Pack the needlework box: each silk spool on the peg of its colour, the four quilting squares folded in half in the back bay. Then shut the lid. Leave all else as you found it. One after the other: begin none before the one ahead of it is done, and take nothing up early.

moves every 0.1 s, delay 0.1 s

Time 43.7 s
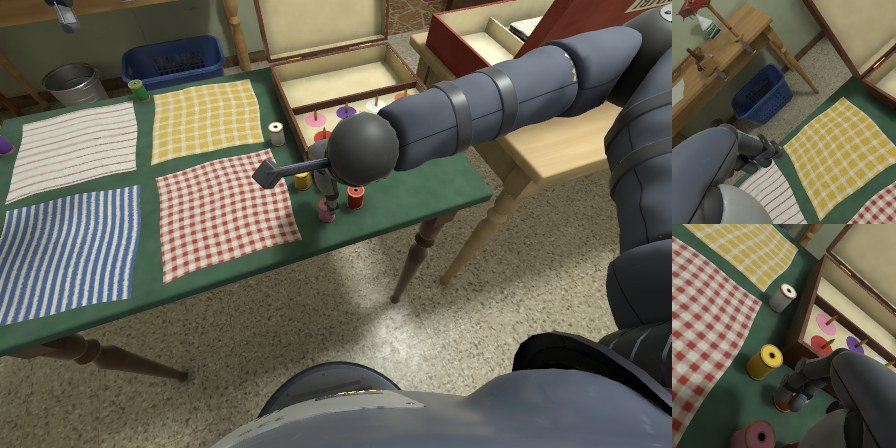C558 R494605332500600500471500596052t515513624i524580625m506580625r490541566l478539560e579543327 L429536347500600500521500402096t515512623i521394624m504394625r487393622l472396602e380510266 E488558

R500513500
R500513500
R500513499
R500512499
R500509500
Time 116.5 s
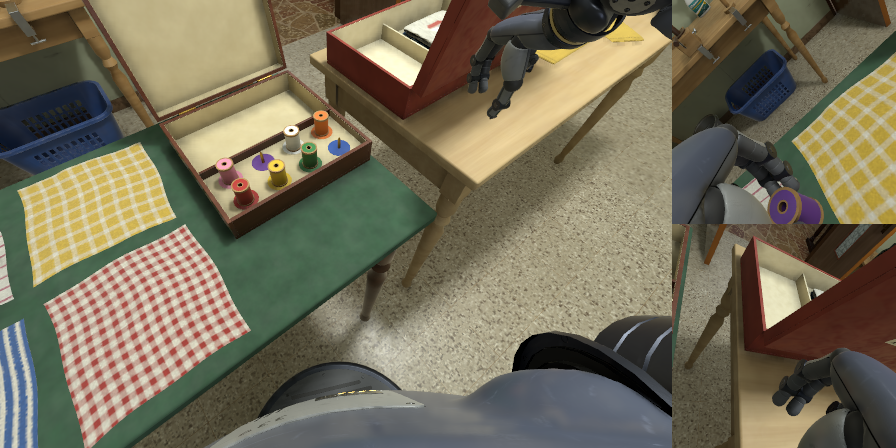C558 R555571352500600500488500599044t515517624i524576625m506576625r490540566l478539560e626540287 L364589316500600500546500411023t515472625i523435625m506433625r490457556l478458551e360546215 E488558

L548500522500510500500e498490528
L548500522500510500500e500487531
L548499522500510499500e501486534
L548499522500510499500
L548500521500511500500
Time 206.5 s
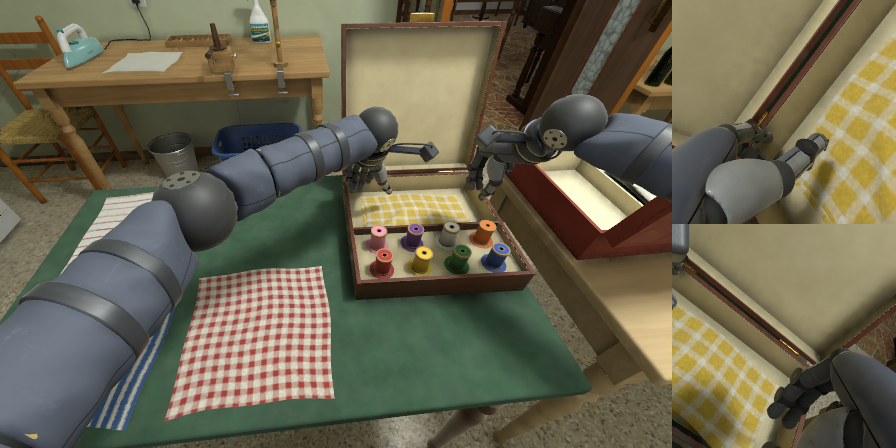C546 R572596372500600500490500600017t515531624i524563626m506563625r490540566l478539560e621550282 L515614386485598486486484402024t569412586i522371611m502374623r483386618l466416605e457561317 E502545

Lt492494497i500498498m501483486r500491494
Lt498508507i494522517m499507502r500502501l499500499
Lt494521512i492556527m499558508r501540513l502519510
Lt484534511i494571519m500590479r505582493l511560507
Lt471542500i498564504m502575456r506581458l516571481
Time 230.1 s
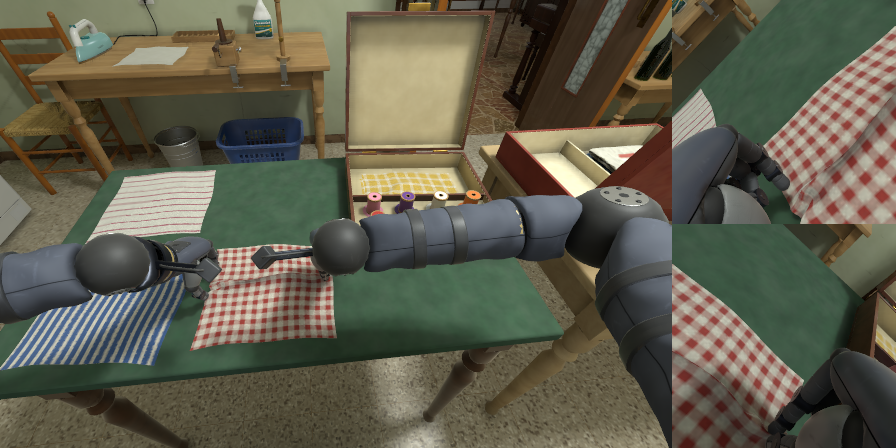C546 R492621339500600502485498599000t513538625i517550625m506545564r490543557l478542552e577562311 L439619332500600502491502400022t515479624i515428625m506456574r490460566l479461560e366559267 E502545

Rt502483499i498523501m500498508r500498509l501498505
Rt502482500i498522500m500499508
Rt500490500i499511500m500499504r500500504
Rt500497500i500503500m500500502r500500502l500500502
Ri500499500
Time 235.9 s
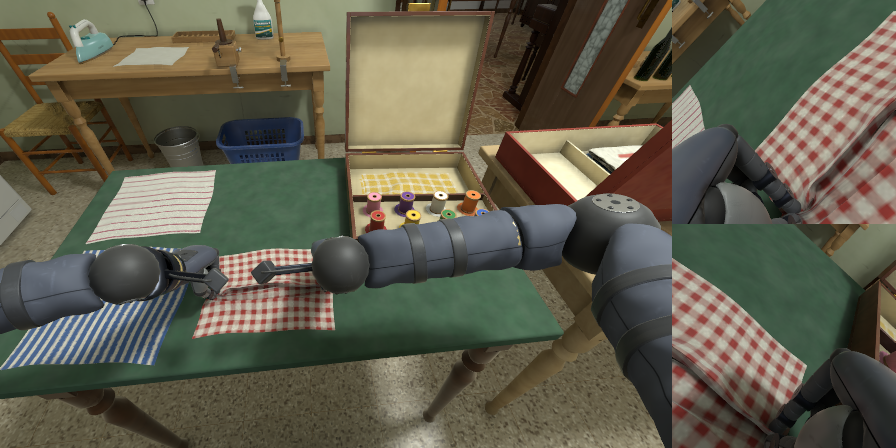C546 R493624336500600502488498599000t515538625i517551625m506544565r490541558l479540552e577564311 L440624332500600501490501401000t512464624i518453624m506456564r490459557l478459552e367561269 E502545

R500496500r500501499l500501499 L500496500r500499499
R500494500 L500494500r500499499
R501493500r499501499l500501499 L500493500r500498499
R501492500r499501499 L500492500
R500491500t503519493r500502499 L500491500
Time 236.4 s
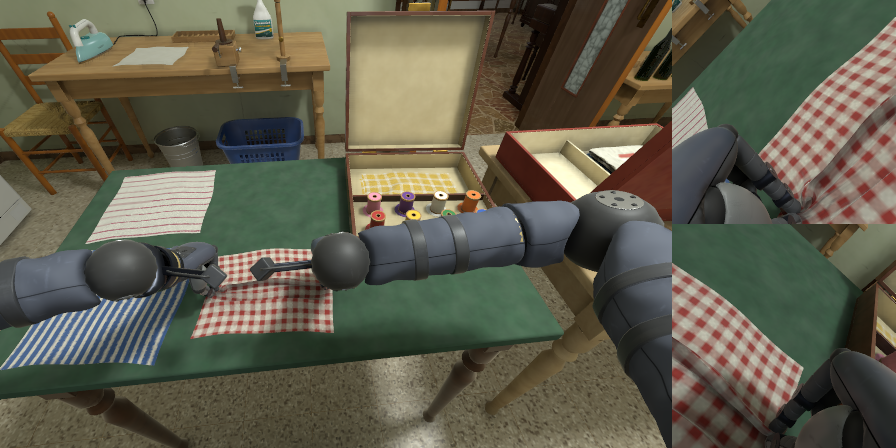C546 R493622335500600502488498599000t514538625i517551625m506545563r490542556l478542551e577562311 L440622332500600501490501401000t512464624i518453624m506455563r490457556l478458551e367560268 E502545

R500490500 L500491500e500493501
R500490500 L500490500
R500491500 L501491500
R500493500 L501494499500501500500
R500496500 L500496500
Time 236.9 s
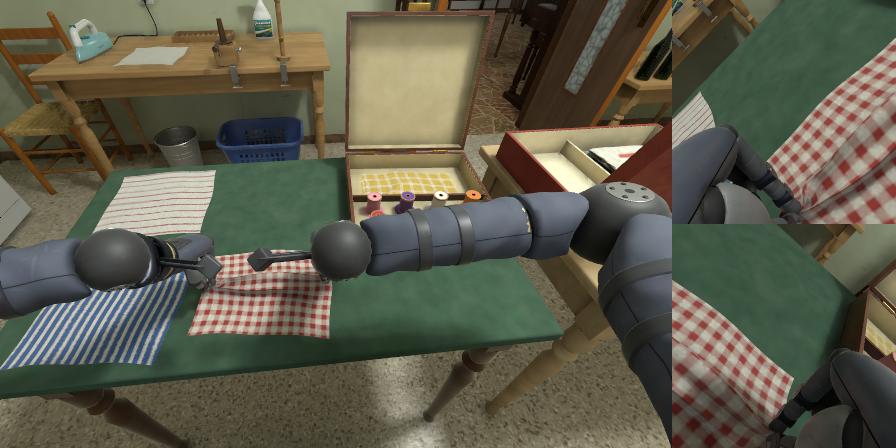C546 R493617335500600502488498599000t514539625i517551625m506545563r490543556l478542550e577559311 L440617332500600501490501401000t512464624i518453624m506455563r490457556l478458551e366558268 E502545

L500498500
hold
hold
hold
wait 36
R500497500 L500497500
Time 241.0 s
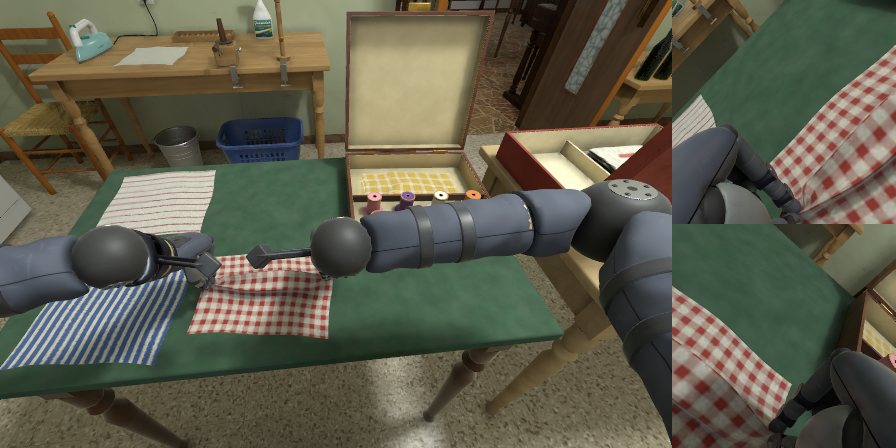C546 R493616335500600502488498599000t512539624i517551625m506545563r490543556l478542550e577559311 L440616332500600501489501401000t512464624i518453624m506455563r490457556l478458551e366558268 E502545

R500493500 L500493500
R500487500 L500487500
R500482501 L500482500
R500480501 L500480501
R500479501 L499479501
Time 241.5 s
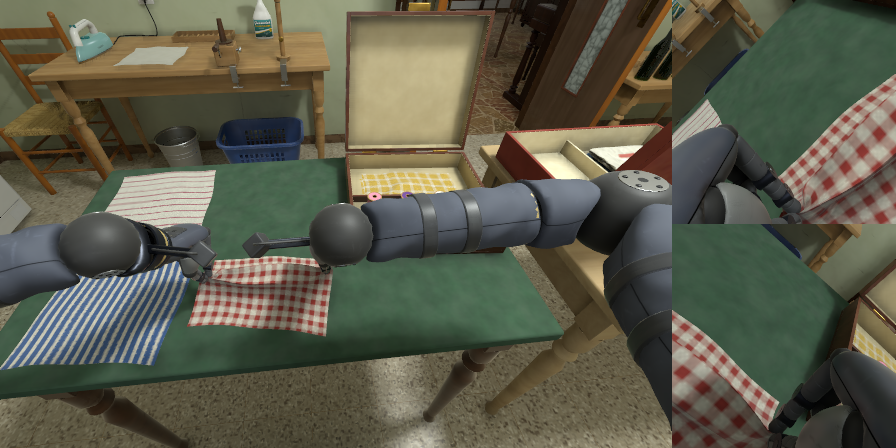C546 R493609336500600502488498599000t512539624i517551625m506545563r490543556l478542550e577555311 L440609332500600501489501401000t512464624i518453624m506455563r490457556l478458551e366556268 E502545

R500479502 L500479501
R500479502 L500479501
R500478502 L500479501
R500479501 L500479501
R500479501 L500479500
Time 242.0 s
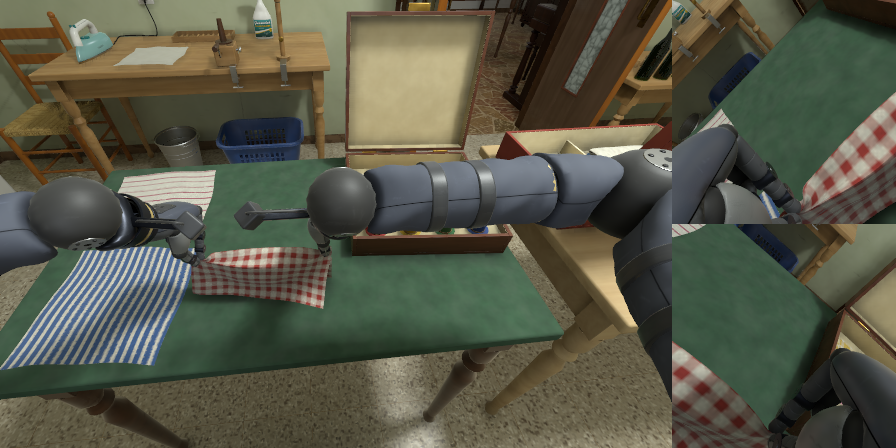C546 R493597337500600502488498599000t512539624i517551625m506545563r490543556l478542550e577548311 L440597332500600501489501401000t512464624i518453624m506455563r490457556l478458551e366553268 E502545

R500479502 L500479500
R500479502 L500480501
R500482501 L500481501
R500486501 L500486501
R500491501 L500491500
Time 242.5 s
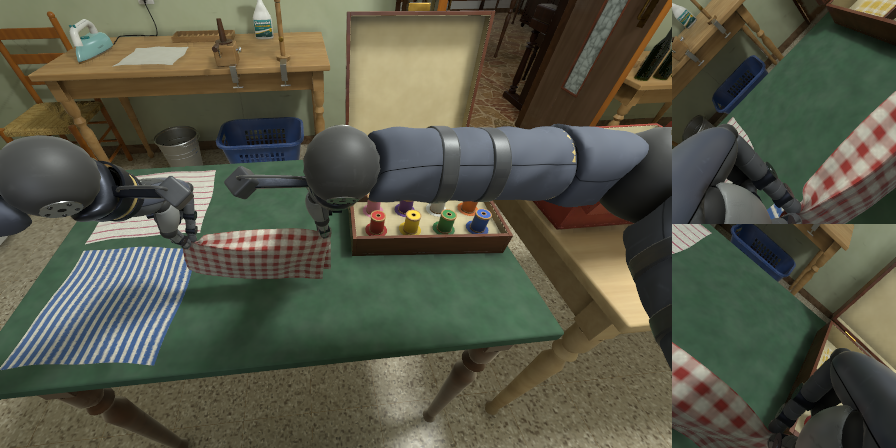C546 R493587338500600502488498599000t512539624i517551625m506545563r490543556l478542550e577543311 L440587333500600501489501401000t512464624i518453624m506455563r490457556l478458551e366550269 E502545

R500496500 L500496500
hold
hold
hold
hold
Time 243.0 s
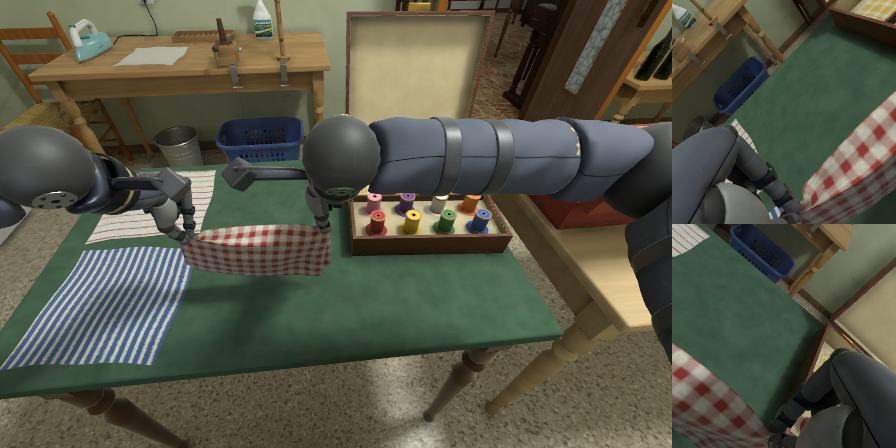C546 R493586338500600502488498599000t512539624i517551625m506545563r490543556l478542550e577542311 L440586333500600501489501401000t512464624i518453624m506455563r490457556l478458551e367550269 E502545

hold
R501501499 L500503499
R501503499 L501506498
R501505498 L501511497
R500507497 L500515496
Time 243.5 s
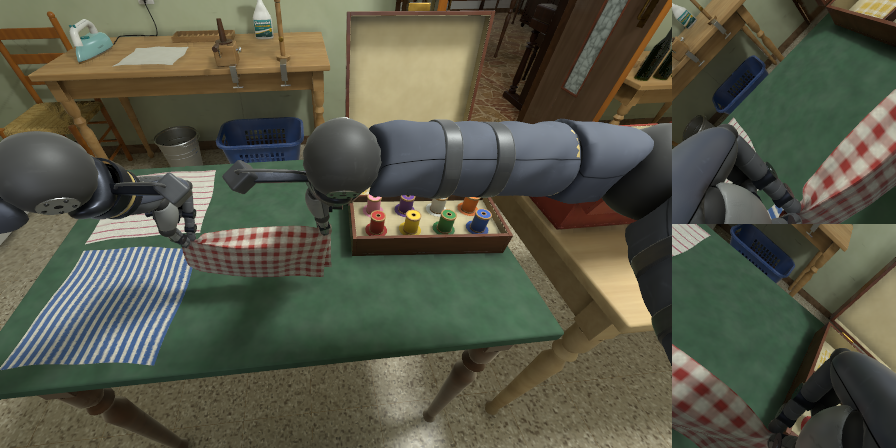C546 R493587337500600502488498599000t512539624i517551625m506545563r490543556l478542550e577543311 L440589332500600501489501401000t512464624i518453624m506455563r490457556l478458551e366551269 E502545

R500508497 L500517496
R500508497 L500517496
R501508498 L500516497e498500497
R501508499 L500515498
R500508503 L500512502
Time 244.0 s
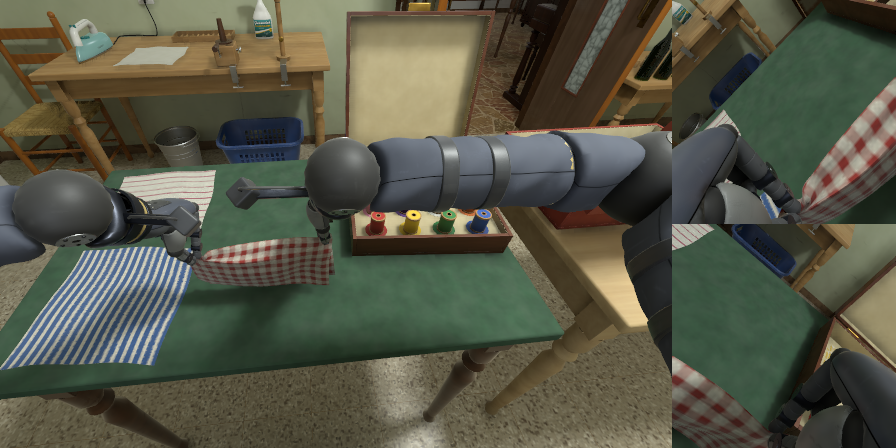C546 R493592336500600502488498599000t512539624i517551625m506545563r490543556l478542550e578545311 L440598331500600501489501401000t512464624i518453624m506455563r490457556l478458551e366552267 E502545

R499508507 L499511506
R499508509 L499509509
R499509510 L499508510
R500509510 L499508510
R499509510 L499508510
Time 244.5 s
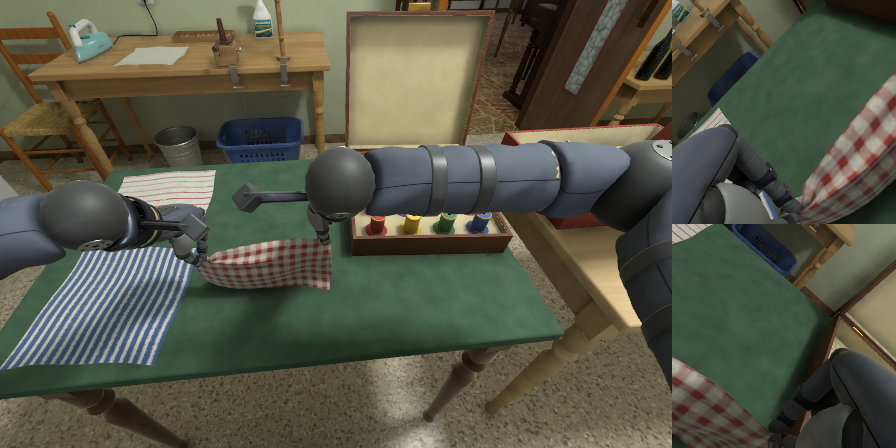C546 R492596340500600502488498599000t512539624i517551625m506545563r490543556l478542550e577548311 L440603335500600501489501401000t512464624i518453624m506455563r490457556l478458551e367554269 E502545

R499510511 L499508511
R499511512 L499509512
R499511512 L499510512
R499512512 L499510512
R499512511 L499509512
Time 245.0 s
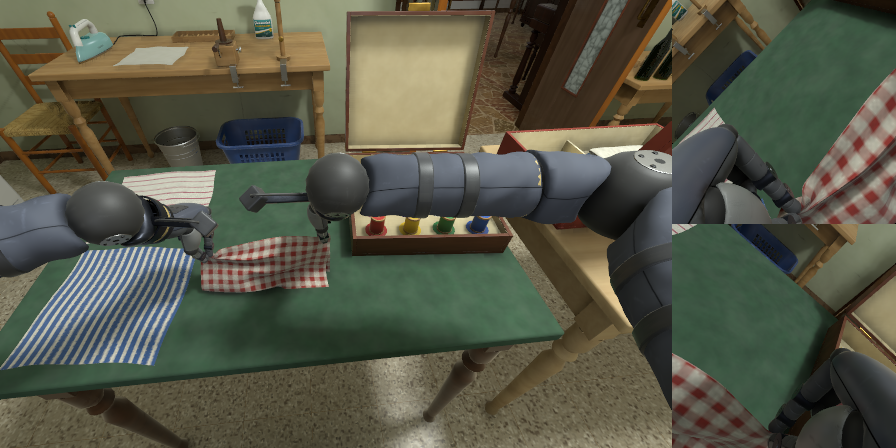C546 R492602347500600502488498599000t512539624i517551625m506545563r490543556l478542550e576551312 L439608341500600501489501401000t512464624i518453624m506455563r490457556l478458551e368556272 E502545

R499512511 L499509511
R499511511 L499509511
R499511512499500500500 L499509511
R499512511498500500500 L498508510499500500500
R499512510498500500500 L499508509497500501500
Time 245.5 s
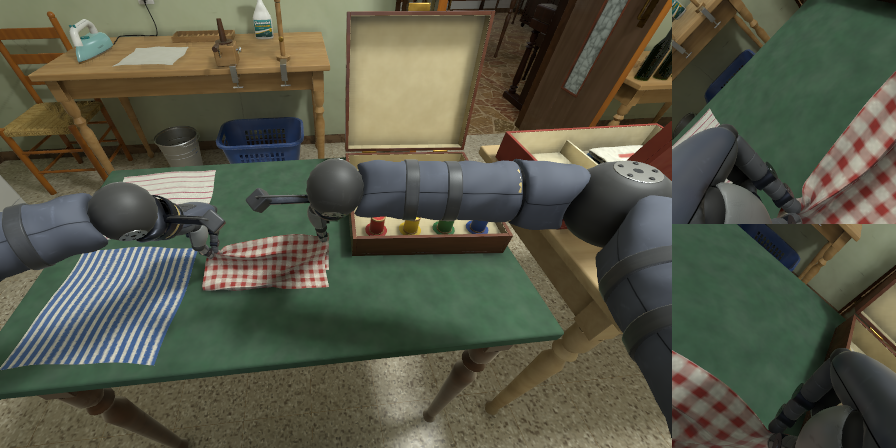C546 R491609353500600500488500599000t512539624i517551625m506545563r490543556l478542550e574555312 L438613348500600500489500401000t512464624i518453624m506455563r490457556l478458551e370558275 E502545

R499512510497500500500 L500508509497500501500
R500512511497500500500 L499508510497500500500
R499512511498500500500 L499508510497500500500
R499512510497500499500 L499508509
R499511510497500500500 L499508509498499500500
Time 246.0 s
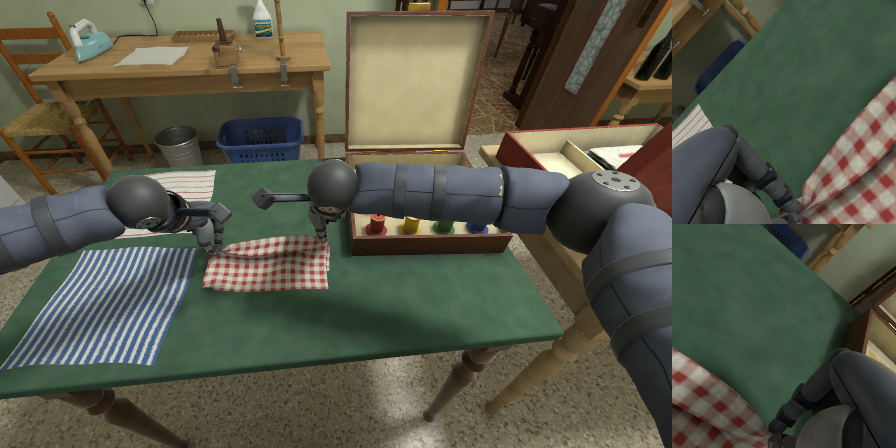C546 R491616359501600494488506599000t512540624i517551625m506545563r490543556l478542550e571558313 L438618353500600495489495401000t512464624i518453624m506455563r490457556l478458551e373559280 E502545

R499510510498500500500 L499507509497499500500
R500508507 L499505507498500501500
R500506504499500500500 L500504504
R500503502
L500500500500500500500
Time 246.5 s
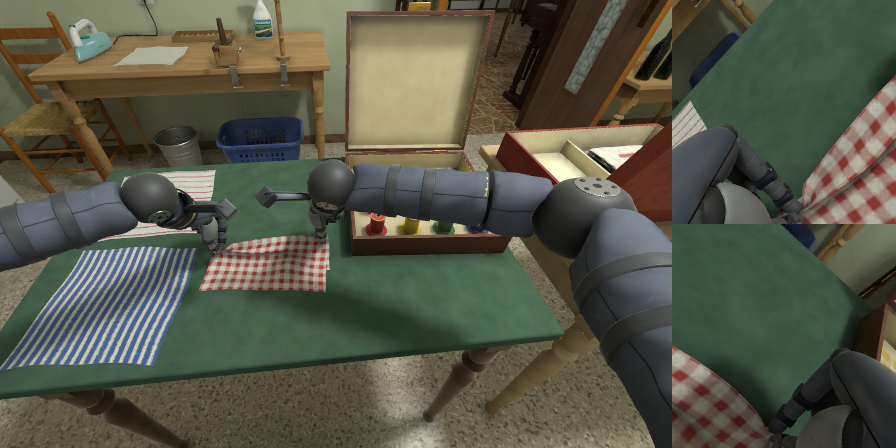C546 R490620362501600492488508599000t512540624i517551625m506545563r490543556l478542550e569560313 L438620356499600492489492401000t512464624i518453624m506455563r490457556l478458551e375560282 E502545

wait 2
Rt504515494i502486494r500499501l500500501 Lt504485495i502514493m500500501r500501501
Rt504505498i500498498m500499505r500498503 Lt503494498i500501498m500501505r500502503l500501501
Rt504492500i499511500m500498508r500499505l501497505 Lt502505500i497485501m500502508r500501505l500501504
Rt503488500i498515500m500499506r500498506l501497508 Lt502509501i496482501m500500506r500502506l501502505
Rt502487500i498515500r500499504 Lt502510501i497483501m500500506r500501504
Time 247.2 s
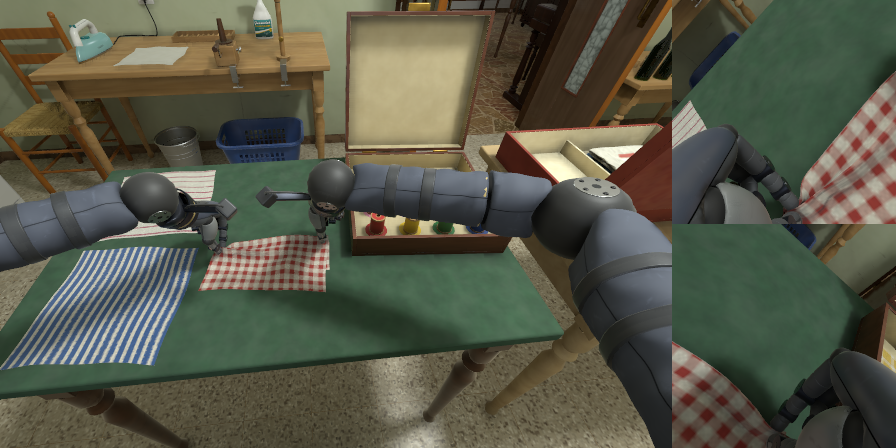C546 R490620362501600492488508599003t515533624i516559625m506543570r490541561l479539556e569560313 L438620356499600492489492401004t514468624i516441625m506457570r490459561l478460555e375560282 E502545

Rt500493500i499507500m500500502 Li499492501m500500504l500500502
Rt500498500m500500502r500500502 Lt500502500i500498500m500500502r500500502l500500502
Rm500500502 Lm500500501
Rm500500502r500500502 Lr500500502l500500502
Rm500500502r500500502 Lr500500502
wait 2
R500497500501500500500t500494500i500505500 L500497500t500506500i500494500l501501501
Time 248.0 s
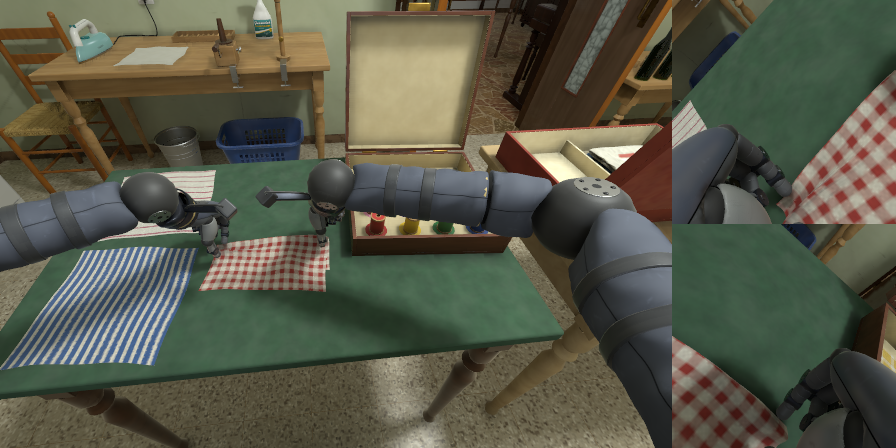C546 R490620362501600492488508599013t515527624i515567625m507543574r490541566l479539559e569560313 L438620356499600492489492401013t515473624i515434625m506457574r490459566l478460559e375560282 E502545

R500493499502500500500 L500493500502500500500
R500489499504500500500 L500488499504500499500t500504500
R500487499505500501500 L500486498505500499500
R500486498505500501500 L500485498505500500500e496492495
R501486496504500501500 L501486497504500500500
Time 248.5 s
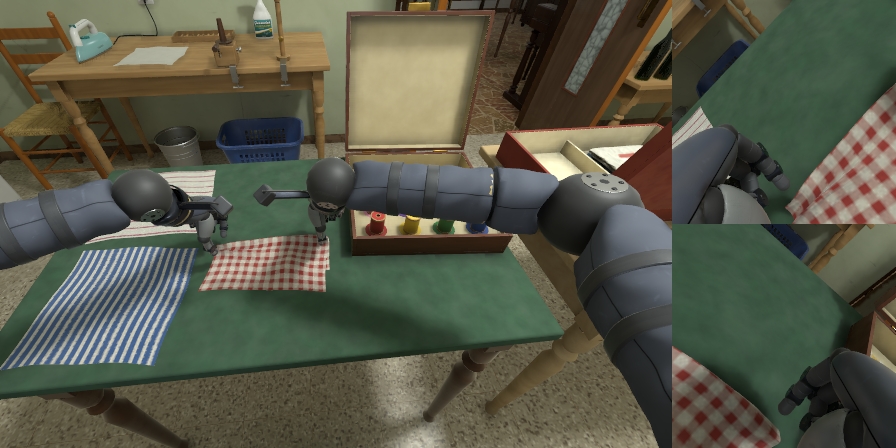C546 R490615362500600498488502599021t515521624i515572625m507543574r490541566l479539559e571557313 L438615356500600498489498401021t515478624i515428625m506457574r490459566l479461560e373558280 E502545

R502489488503500500500 L501489492503500499500
R502492480 L501491486
R502493476501500500500 L501493483
R503493475 L502494482
R503494474 L503494481
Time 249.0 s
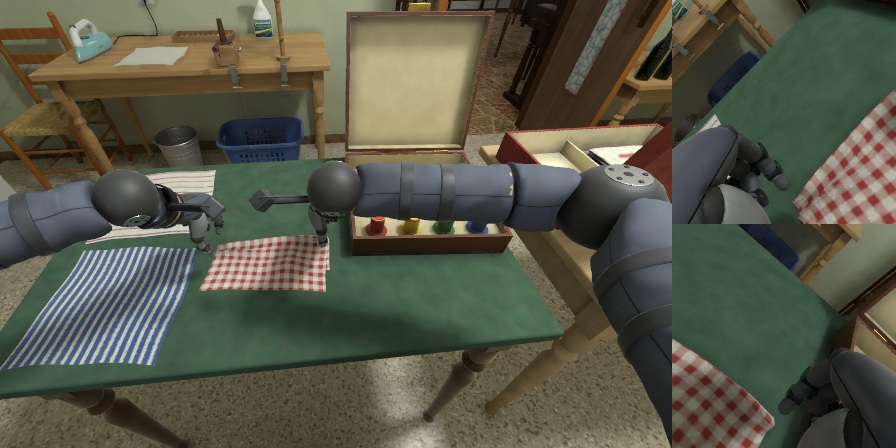C546 R491610353500600502488498599022t515521624i515572625m507543574r490541566l479539559e575555312 L438610350501600502489502401021t515479624i515428625m506457574r490459566l479461560e370557275 E502545

R503495474 L503494482
R502496479 L501495486
R501497485 L500497490
R501498493 L501499495
L501500498
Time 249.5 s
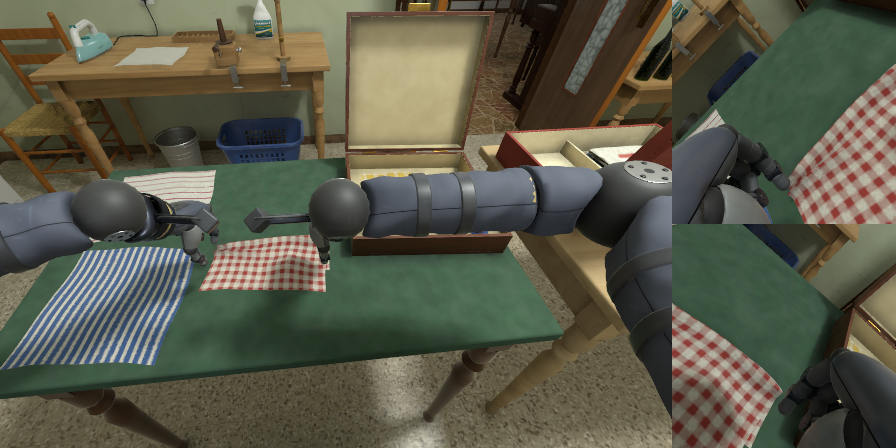C546 R492607342500600502488498599022t515521624i515572625m507543574r490541566l479539559e577553312 L439607342501600501489502401021t515479624i515428625m506457574r490459566l479461560e368556272 E502545

R500500500
hold
hold
hold
R499504499501500500500t500502500i500499500e499506500 L500503500501499500500t501497500i500502500
